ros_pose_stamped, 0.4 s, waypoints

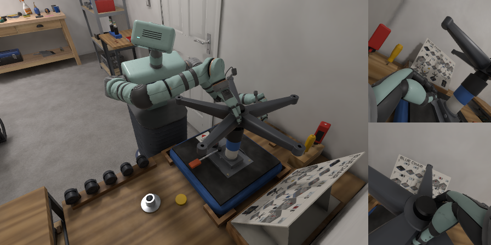R 588 135 361, 8 30 -95, 96 -28 -1, 74, tips 11 -4 105, 14 79 105, 5 85 105. L 515 361 186, 16 -98 -9, -99 -17 0, 0, tips 12 -34 104, 18 -42 105, 4 -41 105. Base. Camera 1040 -335 839, -68 36 -64, 49 87 -3
right_pose: {position: {x: 0.5880, y: 0.1348, z: 0.3606}, orientation: {x: -0.788, y: -0.594, z: -0.126, w: 0.098}}
right_gripper: {position: 0.0736}
right_thumb: {thumb_x: 0.0106, thumb_y: -0.0044, thumb_z: 0.1046}
right_index: {index_x: 0.0140, index_y: 0.0786, index_z: 0.1050}
right_middle: {middle_x: 0.0050, middle_y: 0.0850, middle_z: 0.1055}
left_pose: {position: {x: 0.5154, y: 0.3606, z: 0.1865}, orientation: {x: 0.563, y: -0.475, z: 0.516, w: 0.437}}
left_gripper: {position: 0.0000}
left_thumb: {thumb_x: 0.0122, thumb_y: -0.0344, thumb_z: 0.1037}
left_index: {index_x: 0.0184, index_y: -0.0418, index_z: 0.1050}
left_middle: {middle_x: 0.0039, middle_y: -0.0412, middle_z: 0.1047}
base: {forward: 0.0000, left: 0.0000, turn_left: 0.000}

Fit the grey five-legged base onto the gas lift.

right_pose: {position: {x: 0.5862, y: 0.1335, z: 0.3587}, orientation: {x: -0.787, y: -0.594, z: -0.131, w: 0.102}}
right_gripper: {position: 0.0593}
right_thumb: {thumb_x: 0.0149, thumb_y: 0.0448, thumb_z: 0.1005}
right_index: {index_x: 0.0163, index_y: 0.0455, index_z: 0.1012}
right_middle: {middle_x: 0.0033, middle_y: 0.0670, middle_z: 0.1052}
left_pose: {position: {x: 0.5147, y: 0.3601, z: 0.1871}, orientation: {x: 0.563, y: -0.474, z: 0.515, w: 0.439}}
left_thumb: {thumb_x: 0.0128, thumb_y: -0.0369, thumb_z: 0.1032}
left_index: {index_x: 0.0173, index_y: -0.0397, index_z: 0.1041}
left_middle: {middle_x: 0.0033, middle_y: -0.0402, middle_z: 0.1049}
base: {forward: -0.0005, left: 0.0001, turn_left: 0.000}
